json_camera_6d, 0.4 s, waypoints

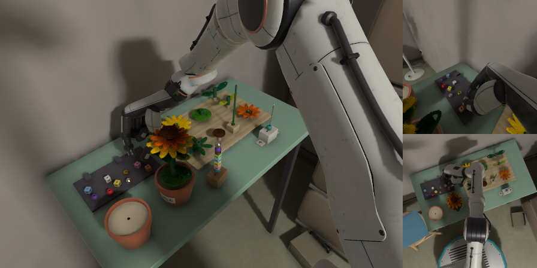R -177 53 774, -14 96 23, -95 -20 25, 6, tips 21 47 177, 22 86 178, 9 62 106, -14 57 94, -30 55 85. Base. Camera 1368, -2 -74 -67
{"arm": {"position": [-0.177, 0.053, 0.774], "rotation": [-0.284, 0.183, -0.941, -0.948, -0.199, 0.248], "gripper": 0.006, "thumb": [0.021, 0.047, 0.177], "index": [0.022, 0.086, 0.178], "middle": [0.009, 0.062, 0.106], "ring": [-0.014, 0.057, 0.094], "little": [-0.030, 0.055, 0.085]}, "base": [0.000, 0.000, 0.000]}

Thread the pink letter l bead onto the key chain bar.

{"arm": {"position": [-0.186, 0.072, 0.785], "rotation": [-0.284, 0.185, -0.941, -0.948, -0.202, 0.247], "gripper": 0.006, "thumb": [0.022, 0.047, 0.177], "index": [0.022, 0.086, 0.178], "middle": [0.009, 0.062, 0.106], "ring": [-0.015, 0.057, 0.093], "little": [-0.030, 0.055, 0.085]}, "base": [0.000, 0.000, 0.000]}
